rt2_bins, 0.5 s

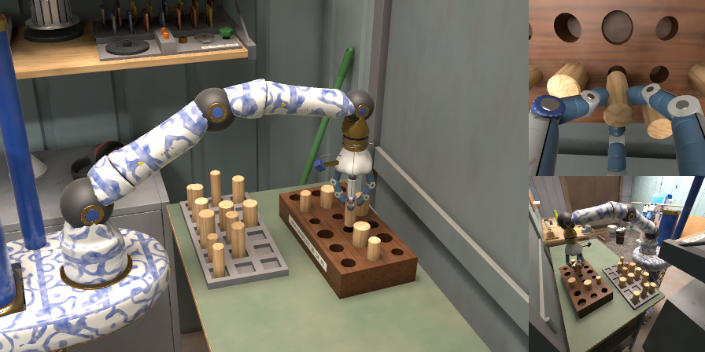R 673 -51 150, 0 0 -100, 52 86 0, 22, tips 0 -18 146, 17 10 146, -17 10 146. Base. Camera -35 -1300 989, 32 82 -48, 93 -36 0

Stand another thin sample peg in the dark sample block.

0 127 127 114 134 128 128 241 128 128 128 128 128 128 128 128 128 128 128 128
